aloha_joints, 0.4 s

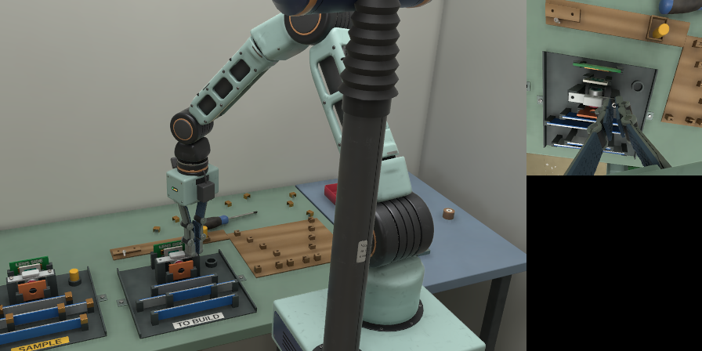R joints -7 31 24 111 -18 42 -162, 438 203 81, 0 0 -100, 40 -91 0, 7. Torso joints 382. Base. Camera -694 529 803, 83 -36 -43, -38 -92 3
[-0.115, 0.537, 0.424, 1.941, -0.322, 0.725, -2.829, 0.05, 0.382, 0.000, 0.000, 0.000]

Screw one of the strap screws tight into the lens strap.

[-0.096, 0.548, 0.448, 1.942, -0.345, 0.721, -2.811, 0.00, 0.382, 0.000, 0.000, 0.000]
